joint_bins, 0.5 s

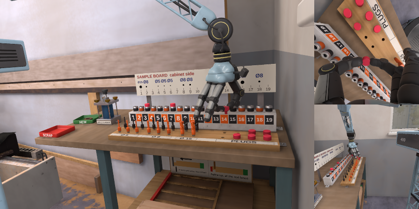R joints 34 69 -44 85 59 49 137, 430 -670 100, 2 -3 -100, -56 83 -3, 17, tips 0 -22 157, 30 107 170, 0 17 159, -30 108 170. Torso joints 677. Base. Camera -398 -556 311, 97 16 -20, 14 -98 -10

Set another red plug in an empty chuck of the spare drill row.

92 117 123 142 128 128 151 3 128 128 128 128 123 131 128 128 128 128 122 131 128 128 128 128
